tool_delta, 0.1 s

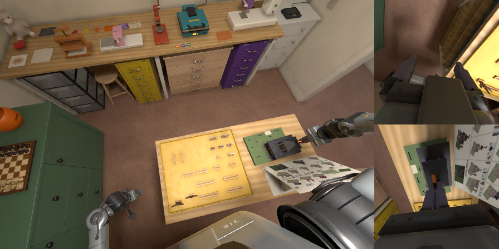R 668 771 202, 0 100 0, 28 0 -96, 5. L -308 893 -98, 0 100 0, 89 0 45, 93. Base. Head -23 69. Camera 1051, 0 93 36, 100 0 0

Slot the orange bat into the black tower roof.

R500500504500500500495 B500500500
